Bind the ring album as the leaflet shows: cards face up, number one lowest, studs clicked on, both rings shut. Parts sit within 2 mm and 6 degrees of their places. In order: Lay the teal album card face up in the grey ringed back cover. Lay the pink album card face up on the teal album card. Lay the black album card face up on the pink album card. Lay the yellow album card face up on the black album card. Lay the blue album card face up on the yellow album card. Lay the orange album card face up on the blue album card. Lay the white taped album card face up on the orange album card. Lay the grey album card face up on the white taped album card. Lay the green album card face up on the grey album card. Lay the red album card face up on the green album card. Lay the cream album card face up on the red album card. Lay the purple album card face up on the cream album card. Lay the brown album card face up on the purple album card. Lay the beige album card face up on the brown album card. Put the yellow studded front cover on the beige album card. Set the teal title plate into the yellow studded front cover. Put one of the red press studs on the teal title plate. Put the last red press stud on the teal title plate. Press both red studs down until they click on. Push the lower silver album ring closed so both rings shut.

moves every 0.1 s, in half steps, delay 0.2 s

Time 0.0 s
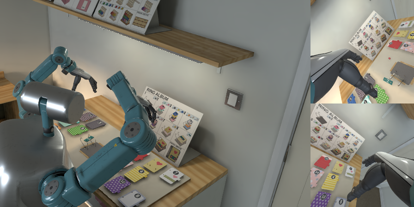C526 R496667542500600500589500546096t515488623i521606624m504606625e498636463 L422675622500600500412500453096t515512623i521394624m504394625e350678615

hold
B500504503
B499515512
B498529524
B497542535
B495552543
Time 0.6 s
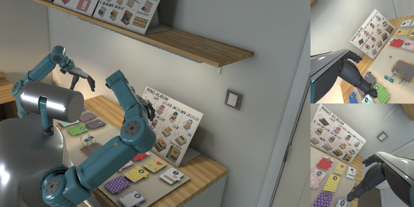C526 R493667547500600501587500549096t515488623i521606624m504606625e497636466 L417674625500600501413500451096t515512623i521394624m504394625e347678617

B494558548
B494559550
B495556548
B496550542
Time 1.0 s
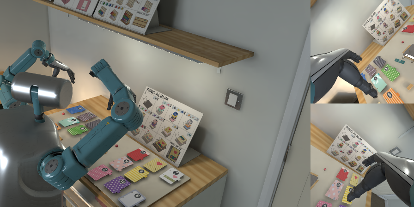C526 R470667580500600500580500560096t515488623i521606624m504606625e486636497 L384675647500600500420500440096t515512623i521394624m504394625e318678628

B497541534
B498529524
B499514513
hold
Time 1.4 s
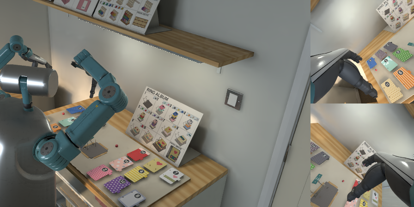C526 R445667606500600500572500569096t515488623i521606624m504606625e471636528 L352675663500600500428500431096t515512623i521394624m504394625e288678636

hold
hold
hold
hold
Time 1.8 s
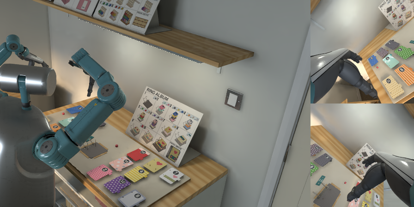C526 R444667608500600500572500570096t515488623i521606624m504606625e468636533 L350674663500600500429500430096t515512623i521394624m504394625e282678636

hold
hold
hold
R500502500e503508506 L500502500
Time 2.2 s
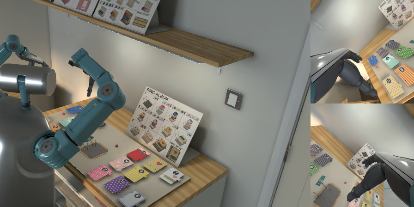C526 R444667608500600500571500570096t515488623i521606624m504606625e468636533 L350675663500600500429500430096t515512623i521394624m504394625e282678636

R501514501e516542524 L501514501e507518507
R503532503e525582544 L503530503e513540513
R504546504499500501500e526604553 L504544504499500501500e516554515
R503544503e520600554 L501544501e511554514
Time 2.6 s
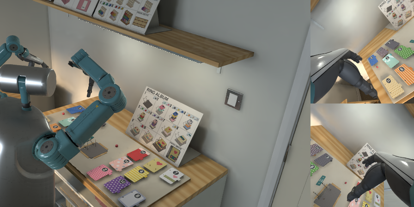C526 R443668608500600500571500570096t515488623i521606624m504606625e469639535 L350677663500600500429500430096t515512623i521394624m504394625e283679637

R499532499e512576542 L497532497500500500500e509546511
R493516496e506538523 L496516496501500499500e506528508
R496504496500500497500 L497504497
hold
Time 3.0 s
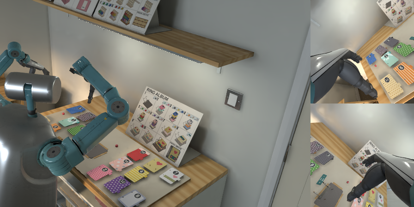C526 R444677609499600500571501570096t515488623i521606624m504606625e474659545 L350685664500600500429500430096t515512623i521394624m504394625e285690640

R500500500500500500500
hold
hold
R503514486500484500500t500504501i500497501m500496500e520500477 L511512500500516500500t500497501i500503501m500504500
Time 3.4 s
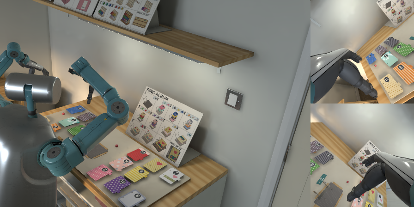C526 R443677608500600500571500570096t515488623i521606624m504606625e474660546 L349685663500600500429500430096t515512623i521394624m504394625e286691640

R505530472500468500500i500495501m500495500e543502447 L521526501500530500500t500496501i500505501m500505500
R509542456500462500500m500495500e554504427 L533536501500538500500t500495501m500505500
R509548450500462500500t500504500i500496500m500495500e554510422 L537540500500538500500t500495501i500504500m500505500
R509550448500462500500t500509502i500496501m500498500e553528429 L538546501499538499500t500495501i500503501m500501500
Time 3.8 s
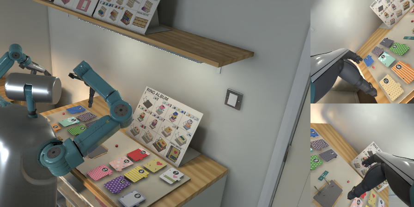C526 R444681605500600500561500580095t515492624i521601625m504602625e478660541 L352688664500600500420500440096t515509624i521399625m504398625e285692640

R509552448499462501500t500503500i500498500m500498500e549544436 L540546502499538499500t500488502i500507501m500504500e499504499
R509552448499460501500 L540546502501538499500t500498500i500502500m500501500e501504501
R511552446499460501500 L540546502501538499500t500494501i500505500m500503500
R511550446499462501500 L540544502500536500500t500506499i500496499m500499500
